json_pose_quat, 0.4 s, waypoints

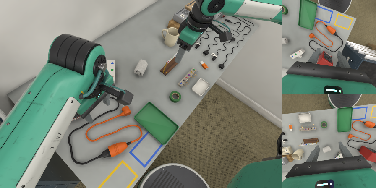R 521 -313 340, 0 0 -100, -8 100 0, 66. L 576 46 331, -5 1 -100, -11 99 2, 60. Camera 399 126 764, 25 -42 -87, -75 -66 10
{"right": {"position": [0.521, -0.313, 0.340], "rotation": [0.002, 0.042, -0.999, -0.001], "gripper": 0.066}, "left": {"position": [0.576, 0.046, 0.331], "rotation": [0.025, 0.056, -0.998, -0.008], "gripper": 0.060}}

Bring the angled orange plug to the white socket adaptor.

{"right": {"position": [0.534, -0.282, 0.305], "rotation": [0.003, 0.240, -0.971, -0.002]}, "left": {"position": [0.565, 0.037, 0.310], "rotation": [0.136, 0.308, -0.941, -0.046]}}
